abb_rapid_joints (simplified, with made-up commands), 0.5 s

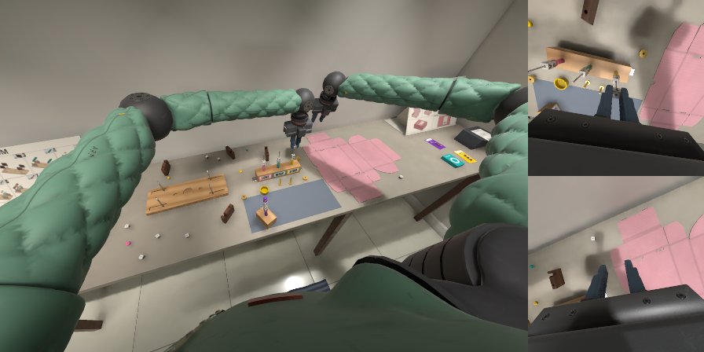R joints 92 69 -101 100 -105 67 -135, 818 -526 207, 32 -5 -95, -16 -99 0, 31. L joints 87 -7 -98 77 88 -82 83, 702 -356 174, 1 0 -100, -1 -100 0, 13. Torso joints 723. Base. Head -17 49. Camera 139 -32 698, 62 -19 -76, -30 -95 0
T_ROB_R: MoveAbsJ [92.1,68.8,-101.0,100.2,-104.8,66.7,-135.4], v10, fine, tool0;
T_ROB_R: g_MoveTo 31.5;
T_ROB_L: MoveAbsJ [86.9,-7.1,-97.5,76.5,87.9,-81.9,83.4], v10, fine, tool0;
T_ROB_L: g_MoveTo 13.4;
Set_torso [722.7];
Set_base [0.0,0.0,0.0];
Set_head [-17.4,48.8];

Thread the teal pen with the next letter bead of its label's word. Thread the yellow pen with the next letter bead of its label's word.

T_ROB_L: MoveAbsJ [86.3,-7.3,-97.8,76.3,87.4,-81.6,83.4], v20, fine, tool0;
T_ROB_L: g_MoveTo 8.5;
